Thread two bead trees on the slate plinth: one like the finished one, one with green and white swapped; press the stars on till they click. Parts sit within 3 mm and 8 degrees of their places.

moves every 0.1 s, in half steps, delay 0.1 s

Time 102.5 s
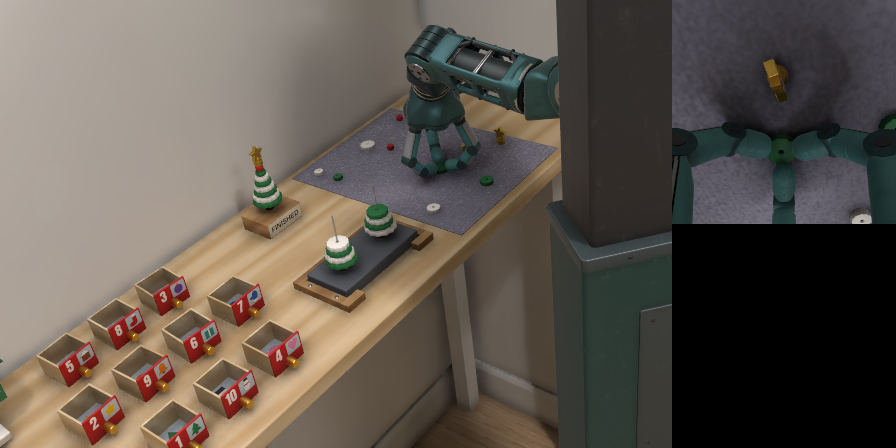C534 R511684554500600500510500401020t500480636i514508636m485509636e558622488

R499466495
R487442479500494500500
R475428458500488500500
R462430437500484500500
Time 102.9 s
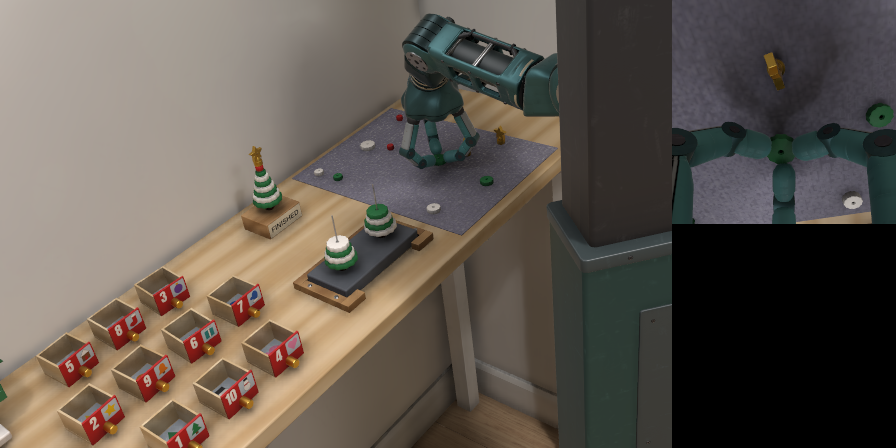C534 R510676551500600500513500401020t500480636i514508636m485509636e559622486

R454440423500482500500
R449448416498480499500
R449448416498480499500
R447450415497480501500
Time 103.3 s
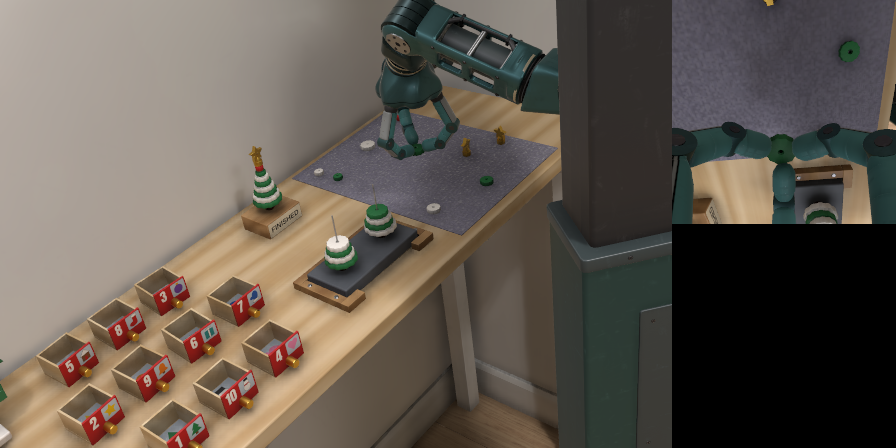C534 R500664535500600501526501403020t500480636i514508636m485509636e560622486

R446452414497480501500
R443466410497480501500
R442480407500480500500
R442492405498480499500
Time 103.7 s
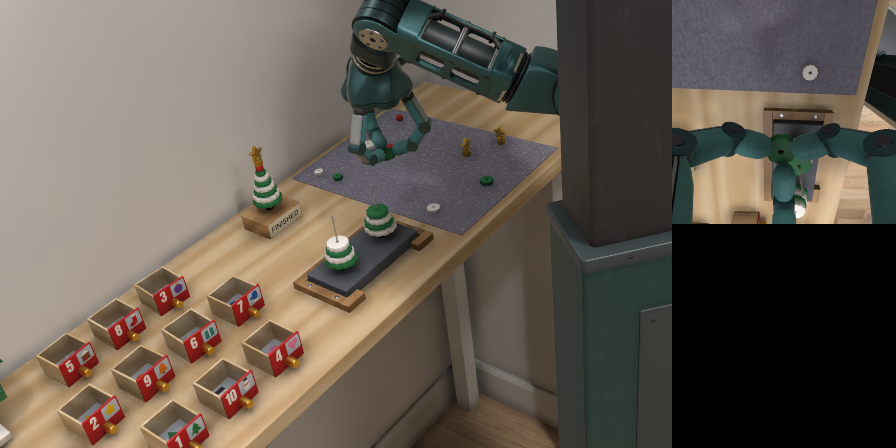C534 R489655517500600501539501408020t500480636i514508636m485509636e555622487

R442498405498480499500
R442500407497482501500
R448500413499484502500
R460500433499488502500
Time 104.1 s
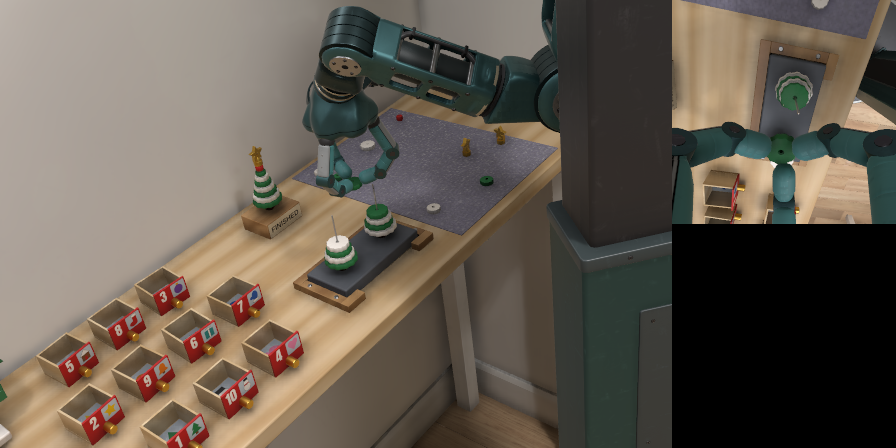C534 R478655501500600501550500413020t500480636i514508636m485509636e548622486

R473502455
R487502479
hold
hold
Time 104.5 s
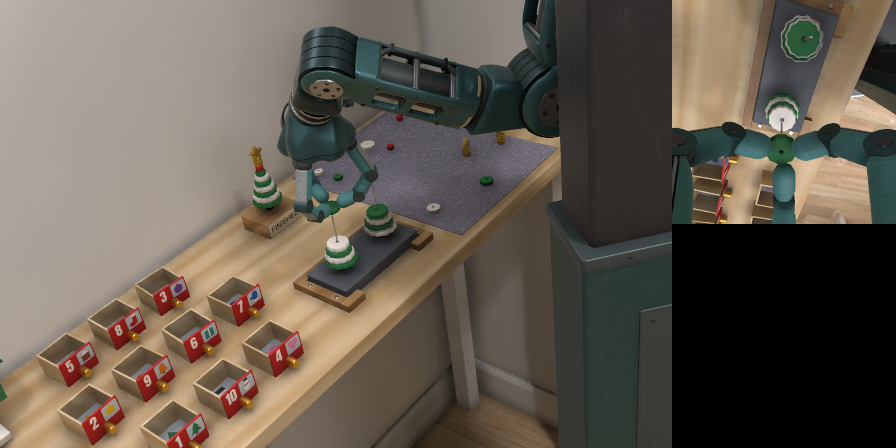C534 R472655490500600501555501416020t500480636i514508636m485509636e543621484

hold
R500500500
R500502500i497497498m503497498
R498508499i497497498m503497498
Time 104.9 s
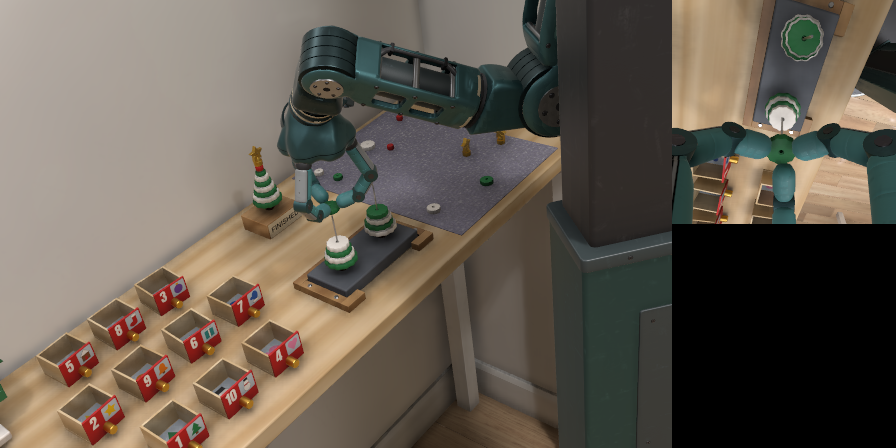C534 R472655490500600500555500416020t500480636i514508636m485509636e543621484

R500514500i497497498m503497498
R500514500i497497498m503497498
R500518500i497497498m503497498
R500526500i497497498m503497498
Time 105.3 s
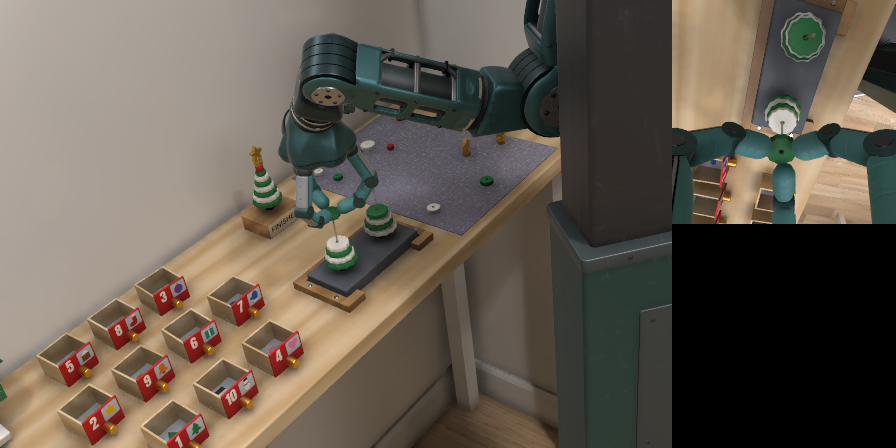C534 R472658490500600500555500416020t500480636i514508637m485509636e544621484

R501538498i497497498m503497498
R500544500i497497498m503497498
R500540500t500503499i497497498m503497498
R500526500i497497498m503497498
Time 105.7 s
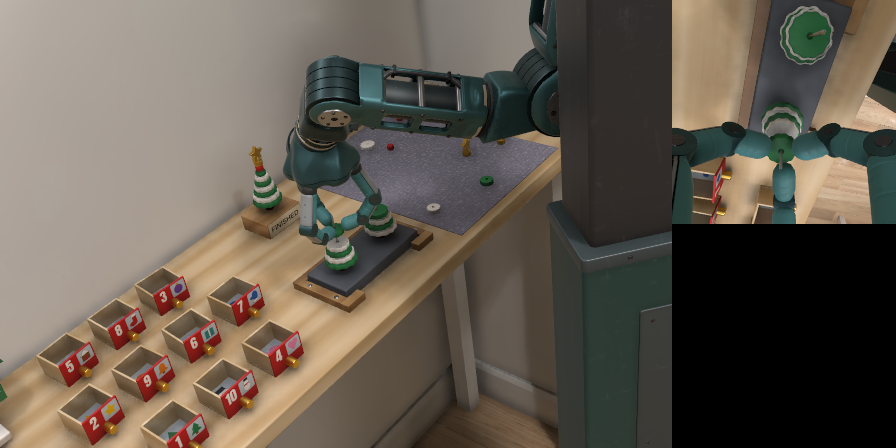C534 R472666490500600500555500416019t500480636i514508637m485509636e546621484

R500510500i497497498m503497498
R500502500t500503498i497497497m503497497
Ri497497498m503497498
Ri497497498m502497498
Ri497497498m502497498
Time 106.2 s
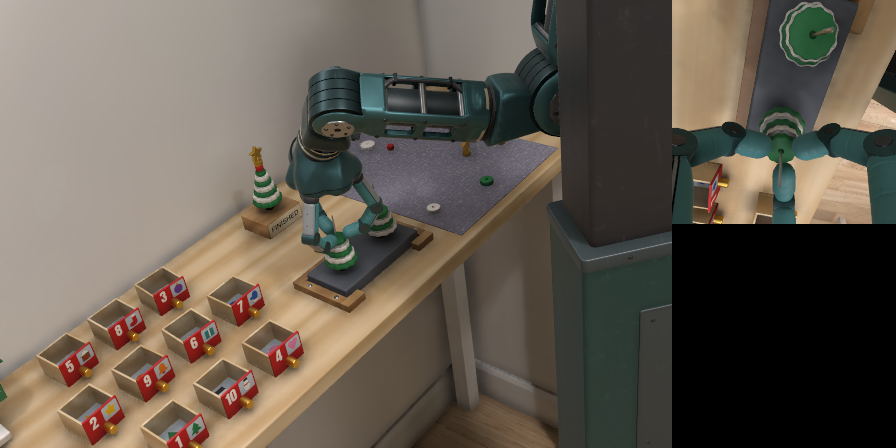C534 R472668490500600500555500416019t500480637i514508637m485509636e546621485

Rt500501499i499498499m501498499
Rt500500501i500500499m501500500
Rt500499500i501501500m499501500
Rt500498500i502501500m498501500
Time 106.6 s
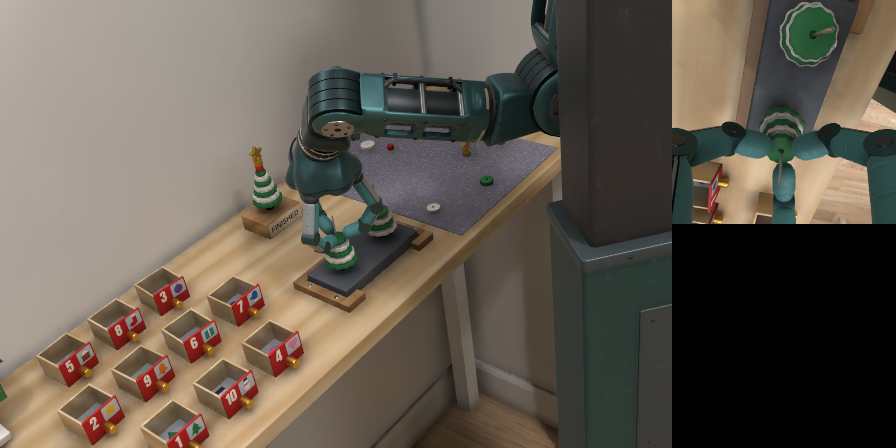C534 R472668490500600500555500416020t500479637i515508636m485509636e546621485

Rt500497500i504502501m496502500
Rt500497500i505503500m495503500
Rt500499500
hold
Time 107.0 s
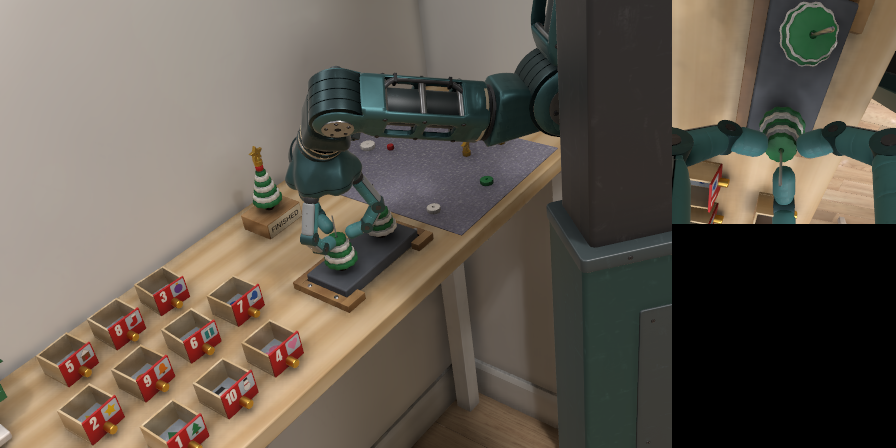C534 R472668490500600500555500416029t500476637i519511637m481511636e546621485

hold
hold
R500490500500502500500
R500472500500506500500
R501454507500514500500
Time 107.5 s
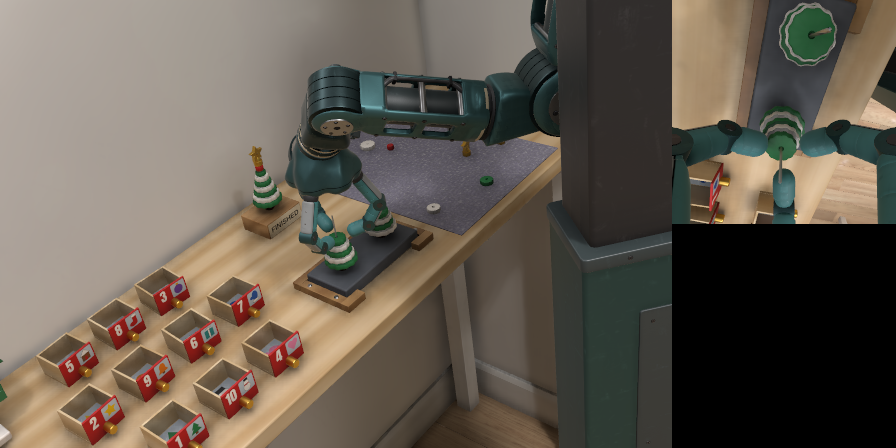C534 R472665490500600500553501415030t500477637i520512636m480512636e546621484

R501444519500526500500
R503452539498534499500
R506474559498538499500
R509494574501540498500
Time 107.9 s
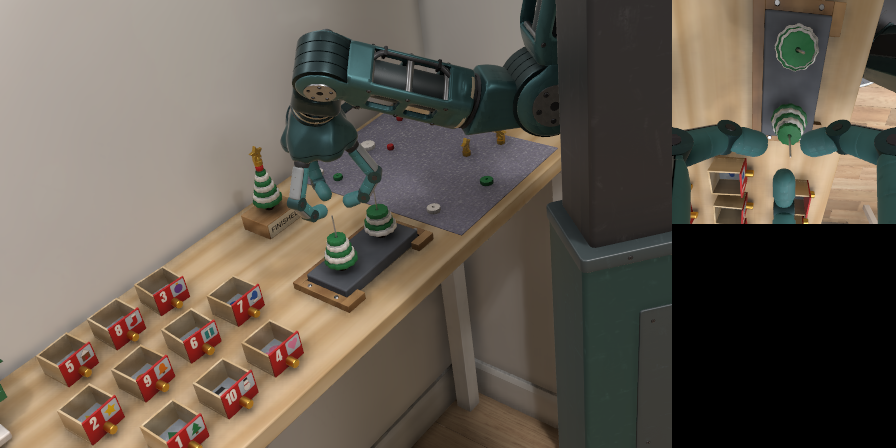C534 R473656497499600499534500406030t500477637i520512636m480512636e541620485

R508504578501540498500
R507506577501538498500
R508508576500538500500
R506510575502538501500
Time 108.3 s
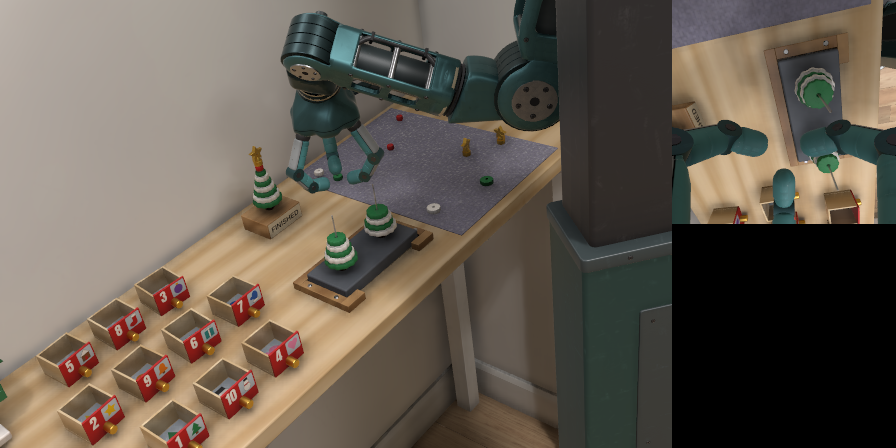C534 R474657513500600499506499400030t500477637i520512636m480512636e538620489

R507514573503538499500
R509518574503538499500
R509522574500538500500
R506522575500540500500
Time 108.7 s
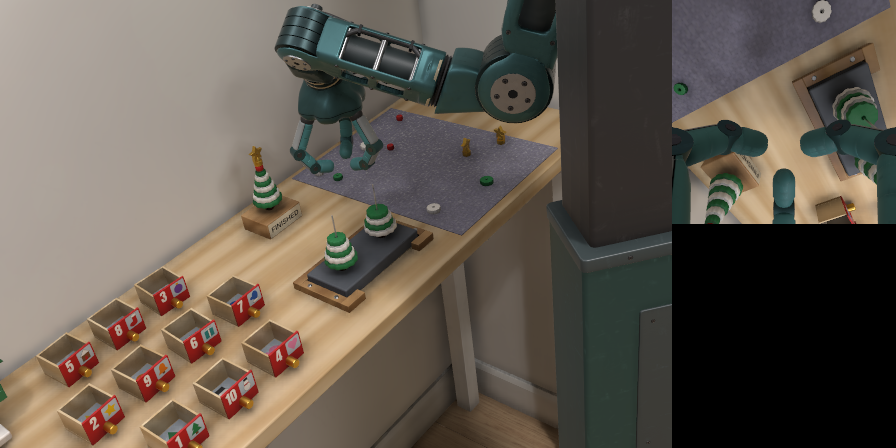C534 R476660527500600500482500402030t500477637i520512636m480512636e535619492

R506522575500540500500
R507522573502538501500
R507522573502538501500
R506520575503536499500
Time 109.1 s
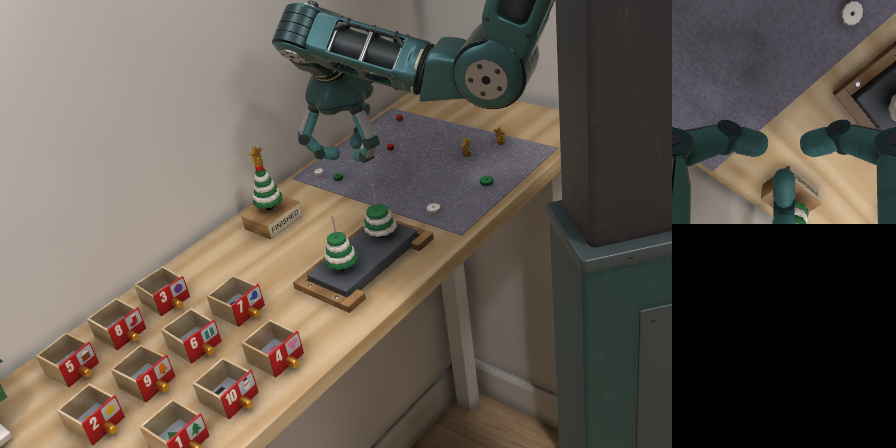C534 R478666544500600500453499412030t500477637i520512636m480512636e529616500

R508522578501532498500
R509526586500524500500
R509530597
R510532607
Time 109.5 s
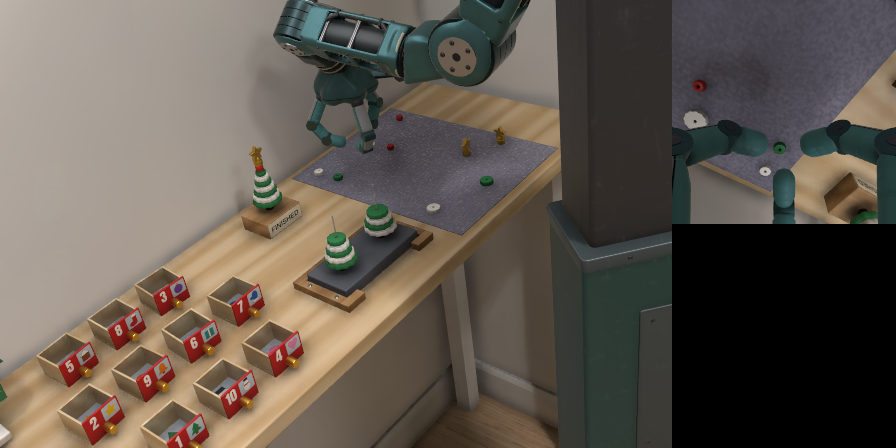C534 R480671562500600499438499422030t500477637i520512636m480512636e523611511

R510532607
R508534592
R505534565
R504528534
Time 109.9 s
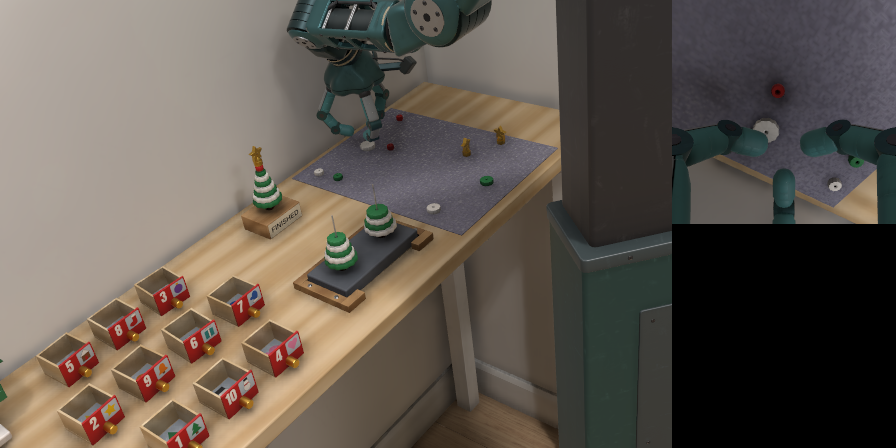C534 R482677579500600499438499422030t500477637i520512636m480512636e519604521

hold
hold
hold
R500500500
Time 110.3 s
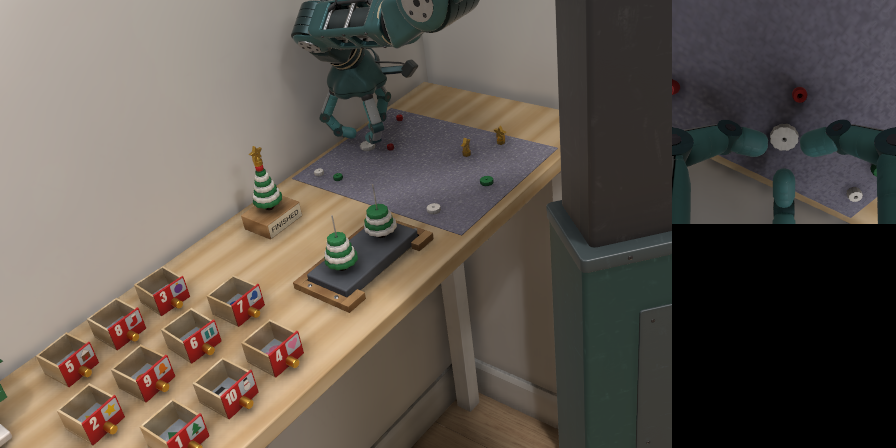C534 R482680582500600500438500421030t500477637i520512636m480512636e517600526

R500504500
R499512502
R498522499
R498522499
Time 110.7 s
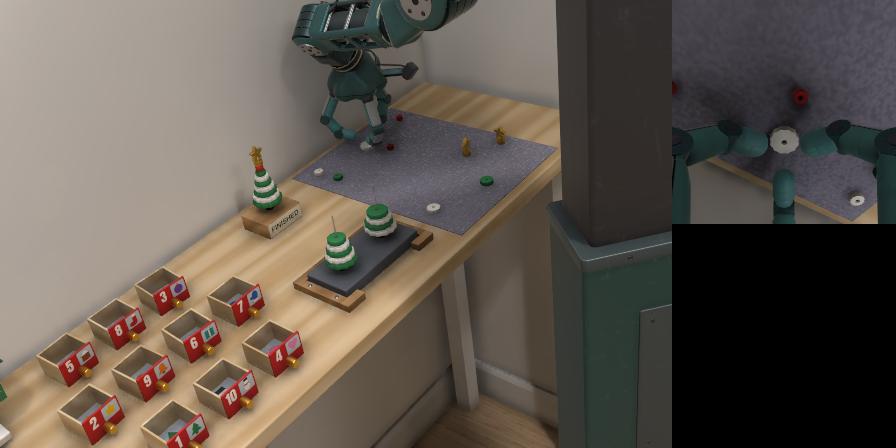C534 R482682582500600500438500421030t500477637i520512636m480512636e516599527

R499518497
R500510500
hold
R500502500
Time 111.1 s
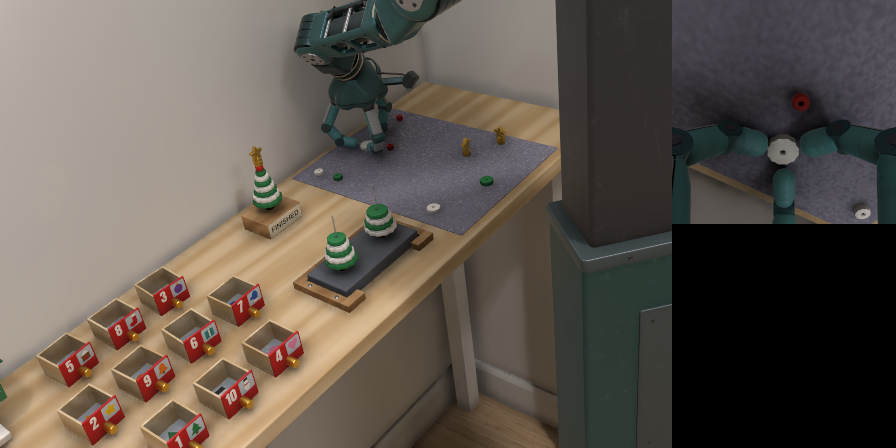C534 R482685582500600500438500421030t500477637i520512636m480512636e514597528

hold
R500500500
hold
Rt500504500i498499500m502499500
Rt500506500i496498500m504498500
Rt500506500
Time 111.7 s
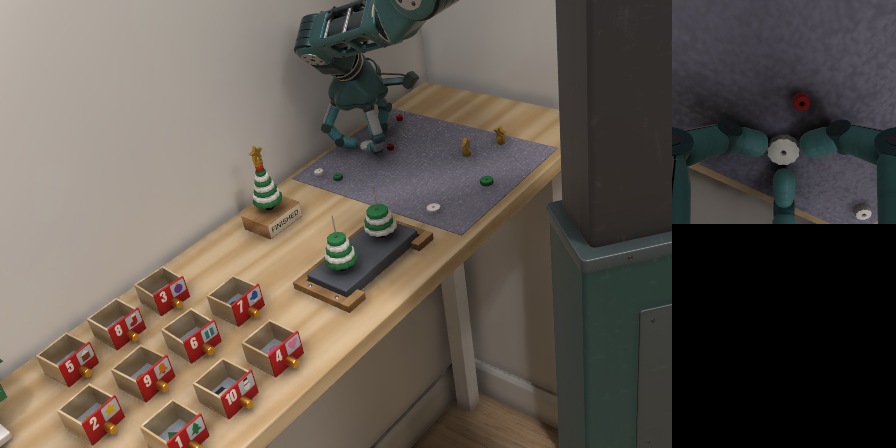C534 R482685582500600500438500421028t500479637i519511636m480511636e514597528

Rt500504500i496497500m504498500
Rt500504500i496497500m504498500
Rt500499499i499500499m501500499
Rt500501498i497498498m503498498
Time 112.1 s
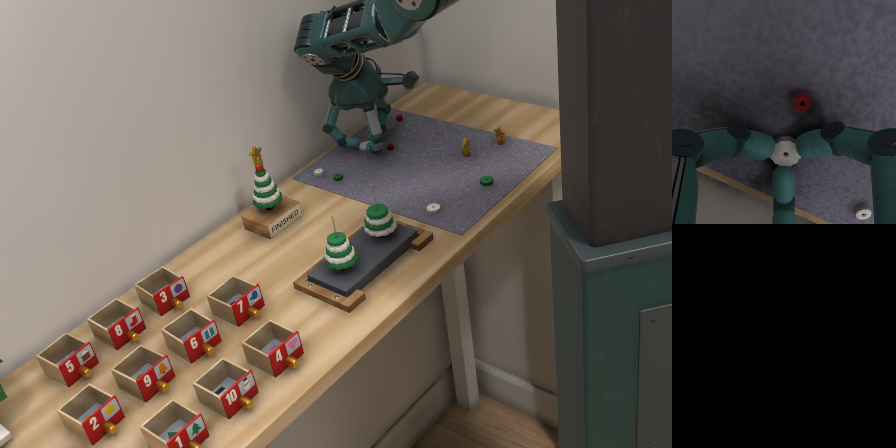C534 R482685582500600500438500421021t500483637i517510637m483510637e514597528

Ri496498496m504498497
R500498500t500503498
R502486497i496498498
R500468491t500502499i497498499m503498499
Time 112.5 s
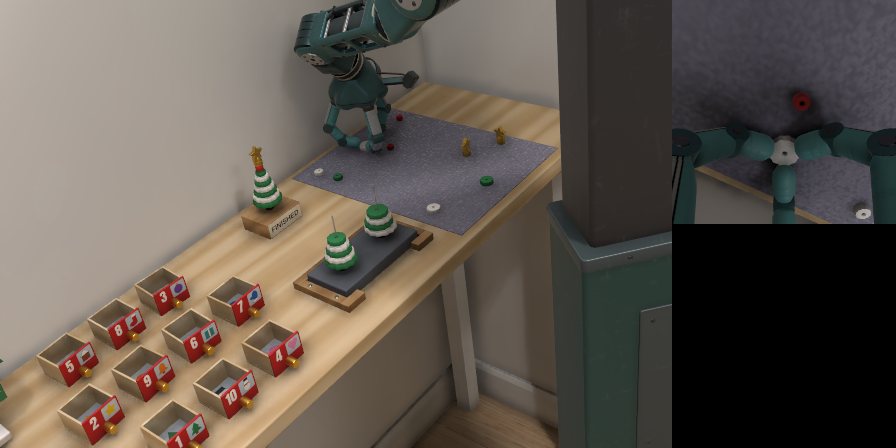C534 R482685582500600500438500421020t500482636i516509636m484509636e514597528

R502454469i498499499m502499499
R503448446m502498499
R508452426i497498499m503498498
R507456412500498500500
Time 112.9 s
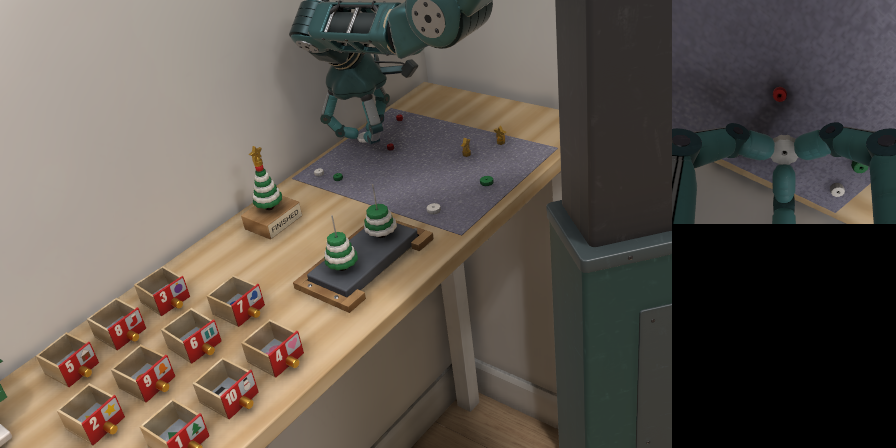C534 R482676576500600500438500421020t500482636i516509636m484509636e520606520

R507466412500488500500t500503499i497498498m503498498
R505474427498474499500i497498498m503497498
R504480440498464499500i497498498m503497498
R505480447498460499500i497497498m503497498
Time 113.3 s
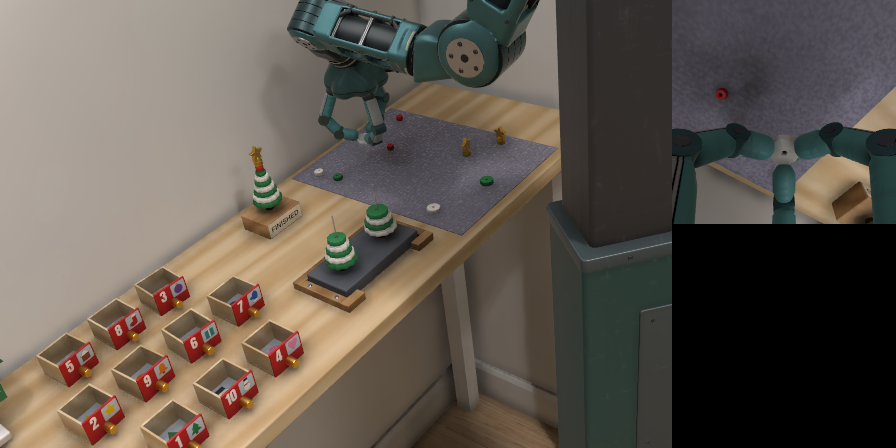C534 R483669559499600501445500416019t500483637i516509636m484509636e528614507

R505480447500460500500t500502499i498498499m502498499
R504480445500462500500m502498498
R504480445500462500500i498498498m502498498
R504480445498462499500i498498498m502498498
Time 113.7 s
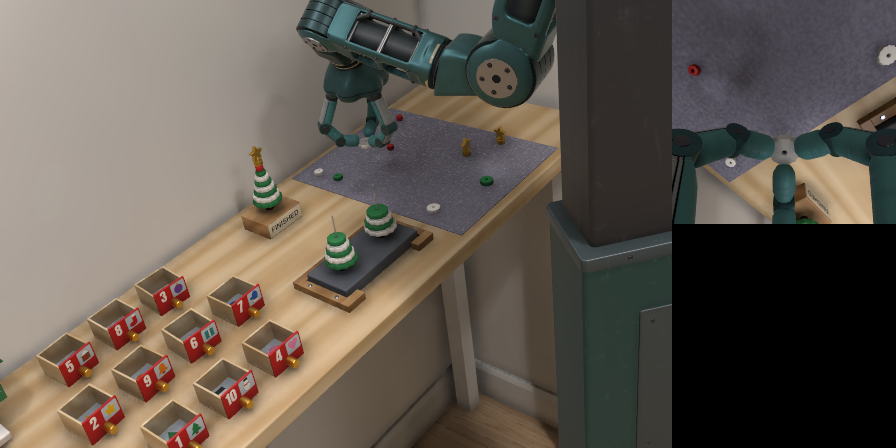C534 R484664547500600501474500403019t500483637i516509637m484509636e537619498

R503480446498462499500
R503480446500462500500
R503480446500462500500
R506482446500462500500
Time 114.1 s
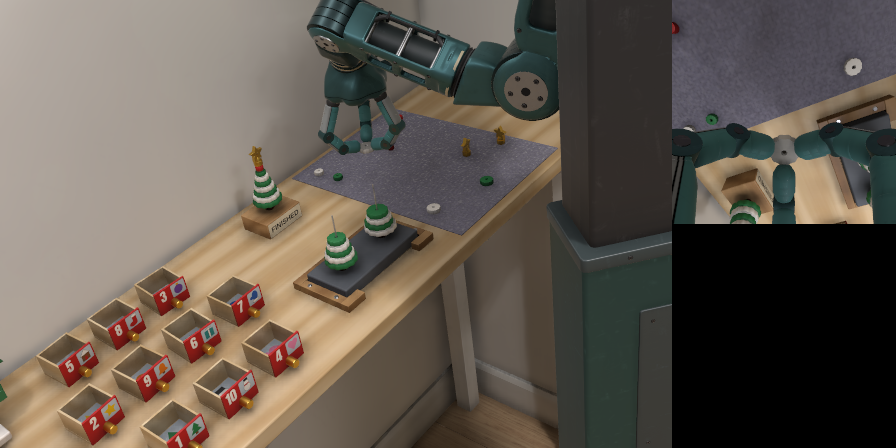C534 R484660535500600501501501400019t500483637i516509636m484509636e544621492

R504482445498462499500
R504482445498462499500
R504484445499462502500i498498499m502498499
R504488445499462502500
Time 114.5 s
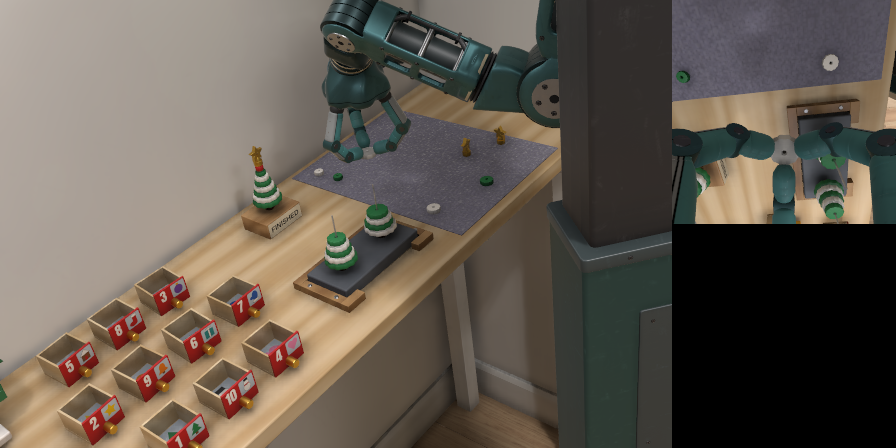C534 R485656525500600501525500403019t500483637i516509636m484509636e548622490

R504492445498462499500i499498499m502498499
R504496445498464499500i499498499m502498499
R504500449500474500500t500502498i499498498m501498498
R502502455500488500500i499498498m501498498
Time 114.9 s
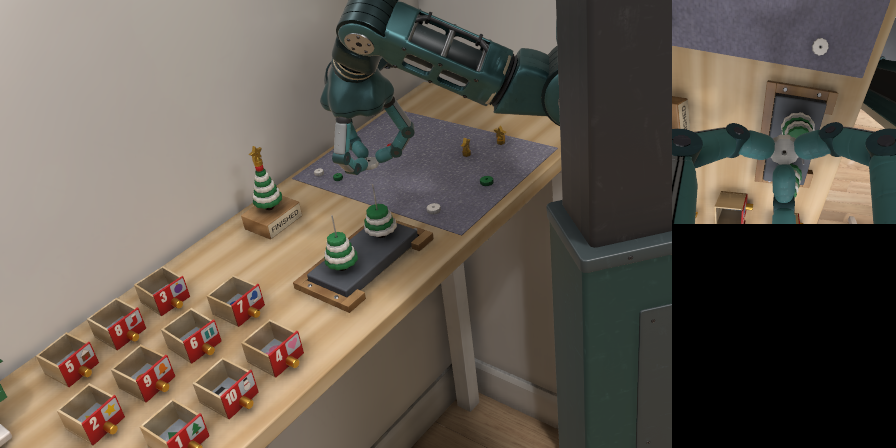C534 R486655513500600500552500415019t500483637i516509637m484509636e555622487

R502502469i499498499m501498499
R502502485i499498499m502497499
R499500497497500501500i498498499m502497499
R500500500i498498499m502497499
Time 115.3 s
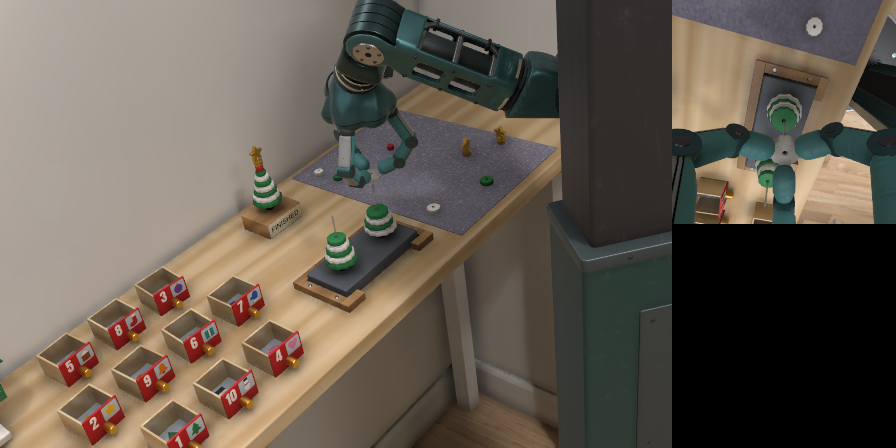C534 R486655507500600501554500416020t500483636i516509636m484509636e556622487

Ri498498499m502497499
Ri498498499m502497499
R499504502i498498498m502497498
R499510502i498497498m502497498
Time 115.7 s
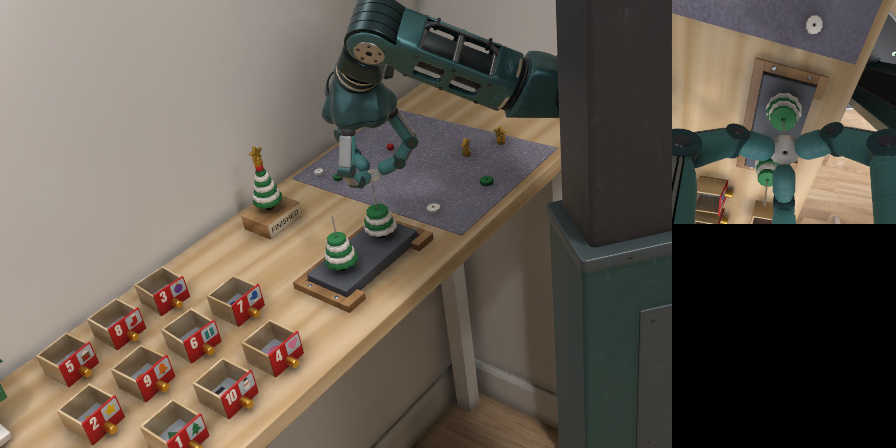C534 R486655507500600500555500416020t500483636i516509636m484509637e557622487

R499516502i498497498m502497498
R500516500i498497498m502497498
R500518500i498497498m502497498
R500526500t500501500i498497499m502497498
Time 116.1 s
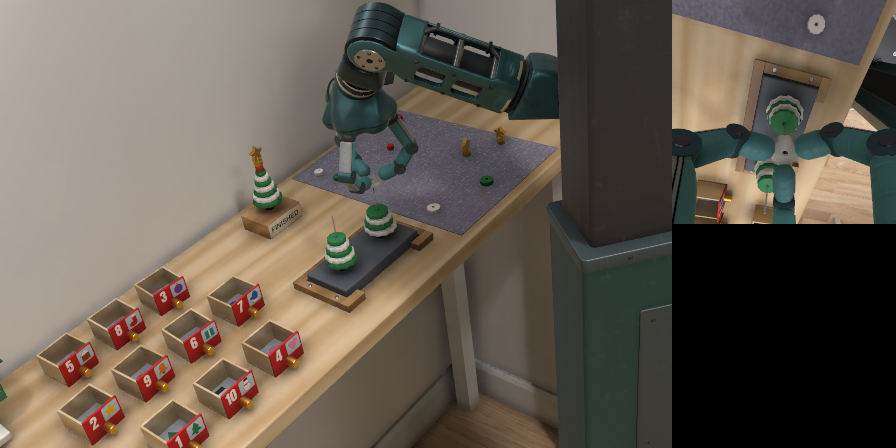C534 R486658507500600500555500416020t500483636i516509636m484509636e558622487

R502538501i498497499m502497498
R502544501i498497499m502497498
R500538500i498497498m502497498
R500524500i498497498m502497498
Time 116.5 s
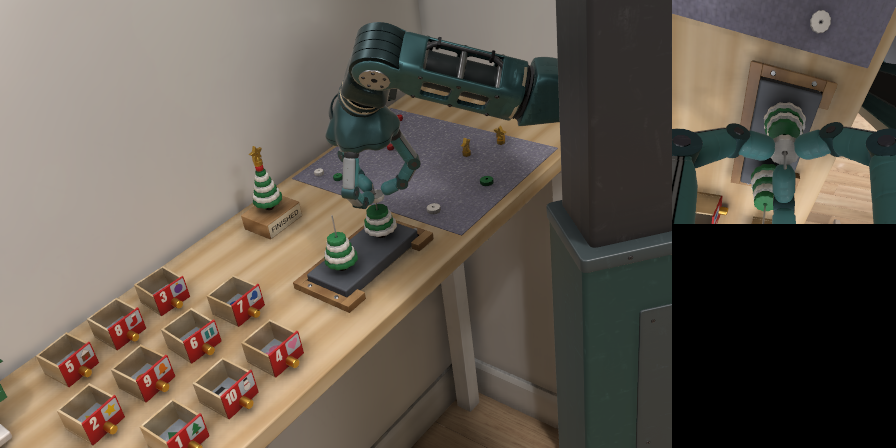C534 R486665507500600500555500416020t500483636i516509637m484509636e559622486

R500510500i498497498m502497498
Ri498497498m502497498
R500500500i498497498m502497498
Ri498497498m502497498
Ri498498498m502498498
Ri499499499m501499499
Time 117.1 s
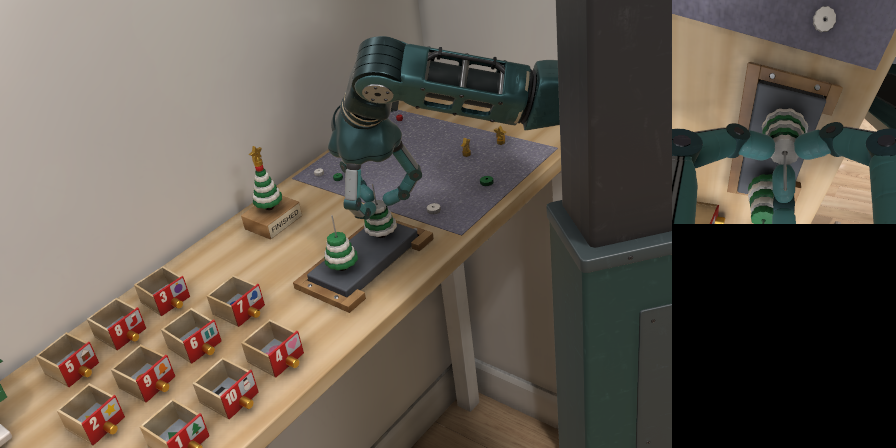C534 R486668507500600500555500416020t500483636i516509637m484509636e560622486

Rt500499500i500500501m500500501
Ri501501500m499501500
Rt500498500i502501500m498501500
Rt500494500i505503500m495503500
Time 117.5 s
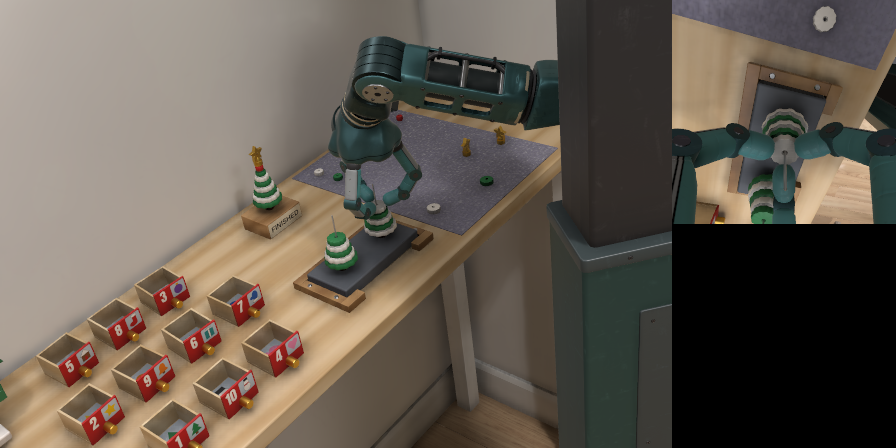C534 R486668507500600500555500416021t500482636i516509637m483510636e560622486

Rt500492500i506503500m494503500
hold
hold
hold
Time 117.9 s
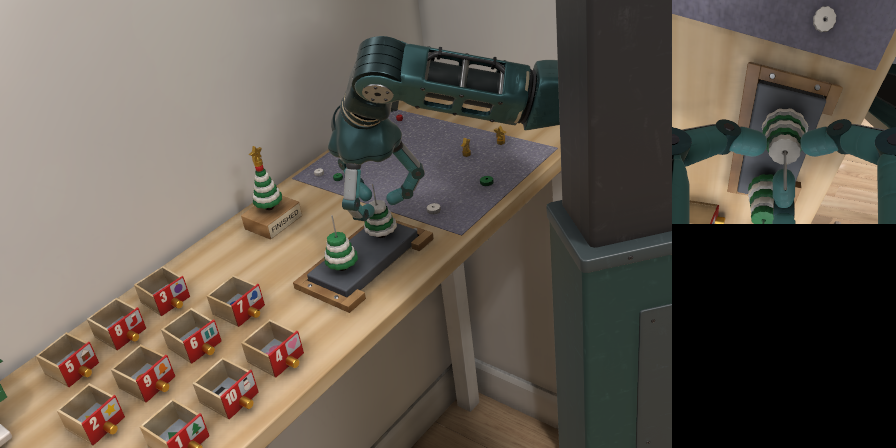C534 R486668507500600500555500416034t500474637i522513637m478513636e560622486

hold
R500490500
R500474500
R508454509500498500500
R524438523
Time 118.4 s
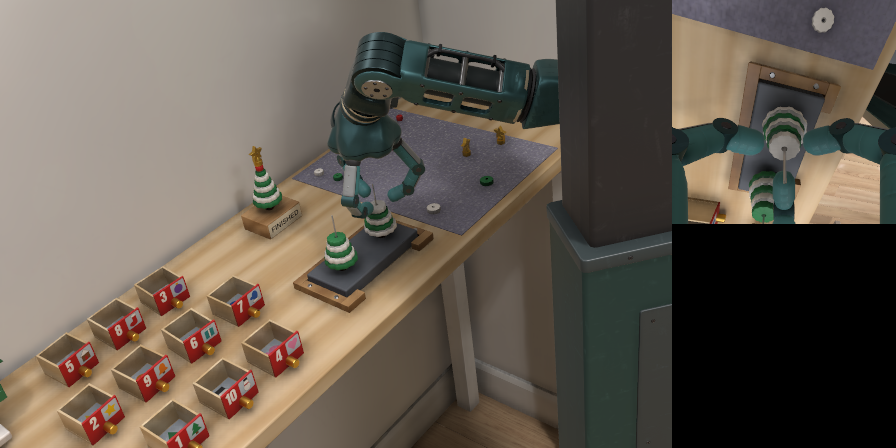C534 R486664507500600500555500416035t500474636i522513637m477513636e560622486

R543452541500496500500
R562486556
R568528559501496498500
R556558551
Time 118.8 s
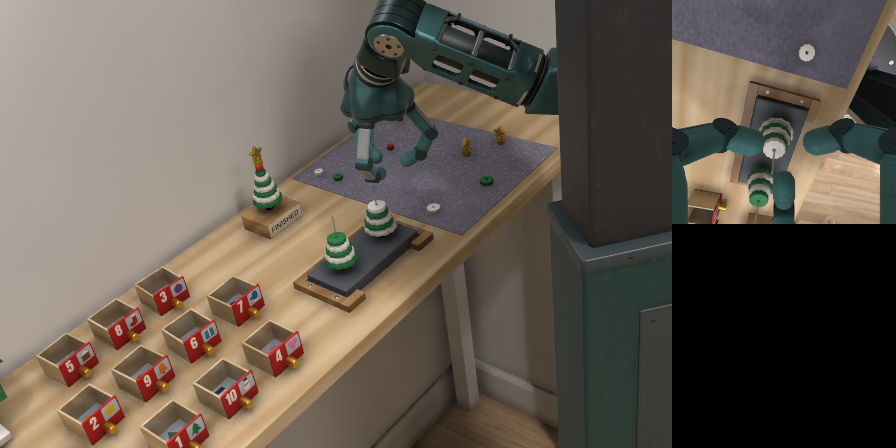C534 R496658516500600499557500418035t500474636i522513637m477513636e567622484

R544578539502496501500
R533588530502496501500
R525580521
R514560512500498500500
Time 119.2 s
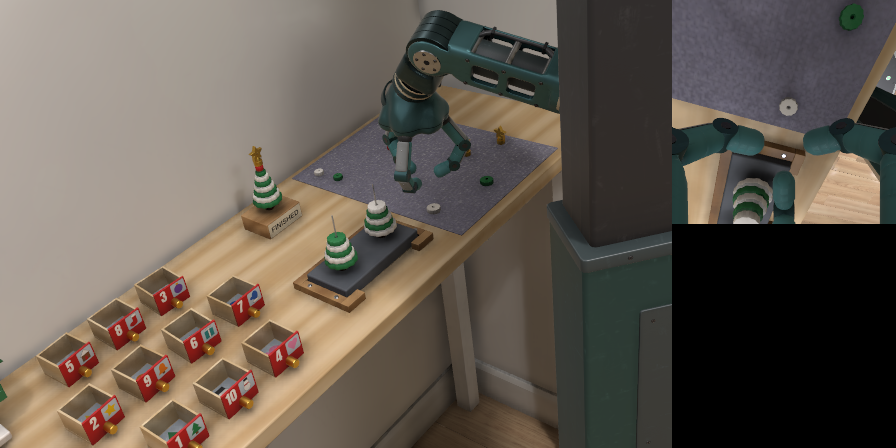C534 R504671524500600500559500419035t500474636i522513637m477513636e573621479

R506534506
R502514504
hold
hold
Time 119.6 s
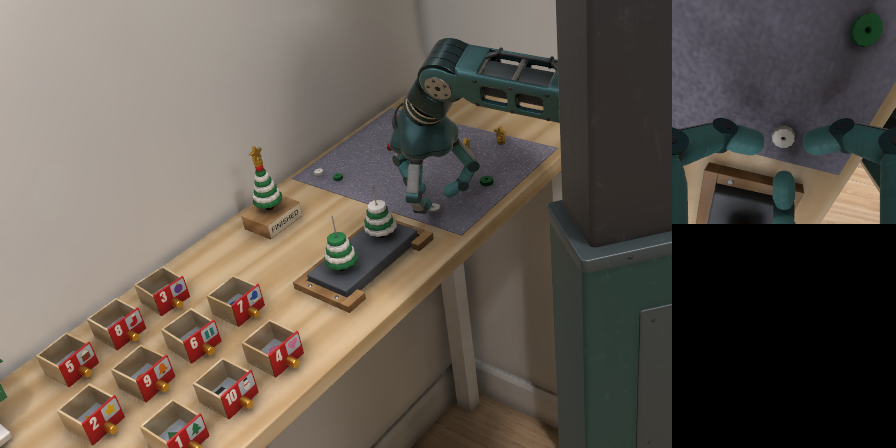C534 R506680525500600500559500420035t500474636i522513637m477513636e573621478

R498500499t500502500i499500500
R498512499t500507500i495497500m504498500
R501524498t500506500
R503524499m504498500
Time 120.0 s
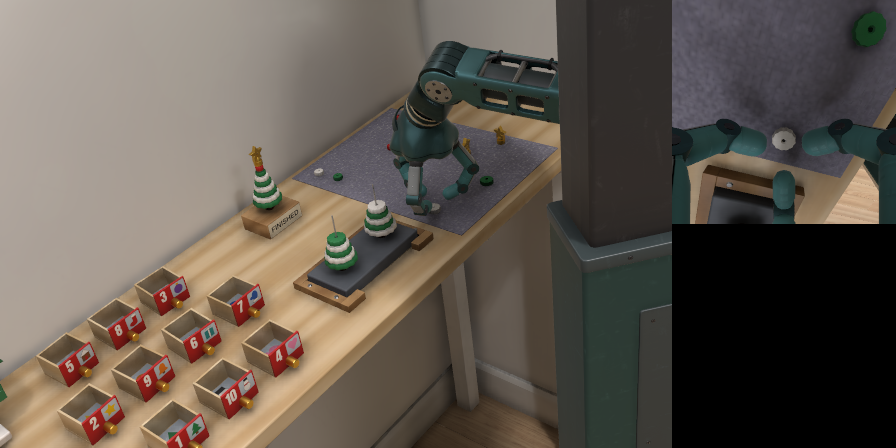C534 R506682525500600500559500420028t500479637i519511637m480512636e573621478

R500516500t500503500i495497500m504498500
R500508500i495497500m504498500
Rt500503500m504498500
Rt500504500i495497500m504497500
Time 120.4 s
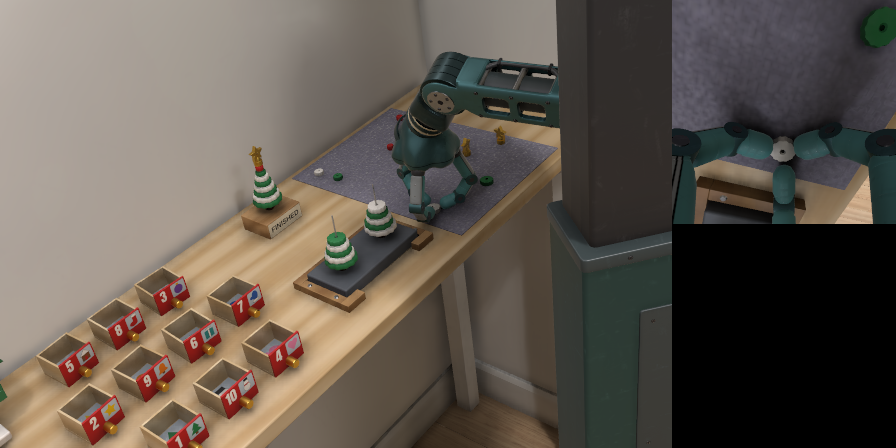C534 R506685525500600500559500420019t500482637i514508637m484509636e573621478

Rt500504500i495497500m504497500
Rt500499500m504497500
Rt500500499i498499498m502499498
Rt500502497i496498496m505497496
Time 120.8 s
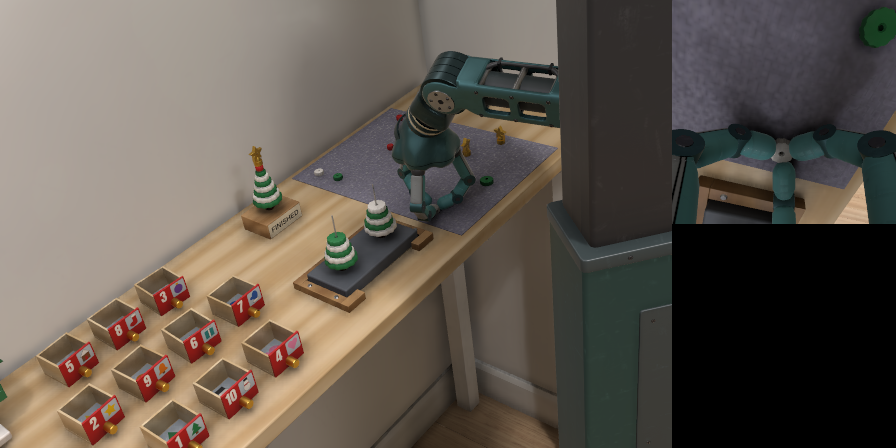C534 R506684525500600500559500420015t500483637i511507637m486508638e573621478

R500500500m504498496
R498486499i497498498
R498468499
R494442494500502500500
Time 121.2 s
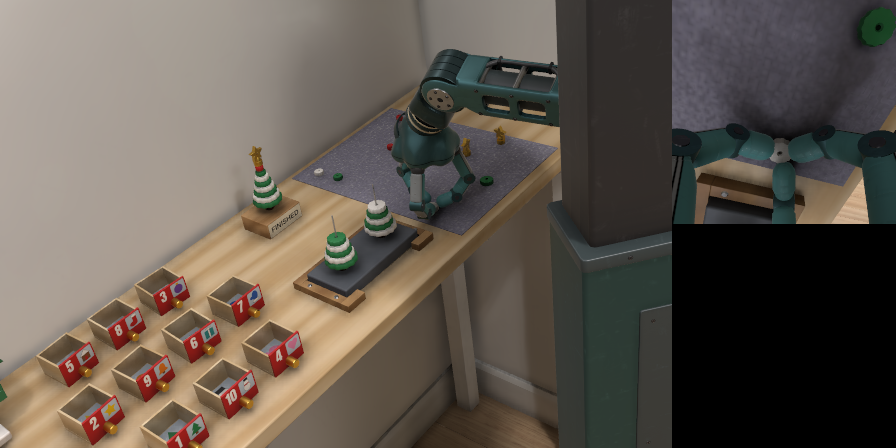C534 R506682525500600500559500420015t500482636i511507636m486508637e574621478

R490420490
R482406483500502500500
R475406474500502500500
R463418460
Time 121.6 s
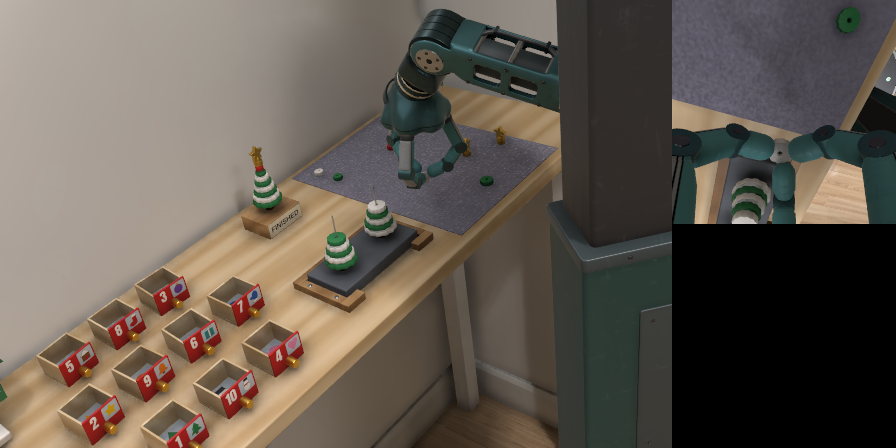C534 R503666522499600500558501419015t500482636i511507636m486508636e573621479

R451436449499504497500
R437462437
R430484428498504499500
R426498423
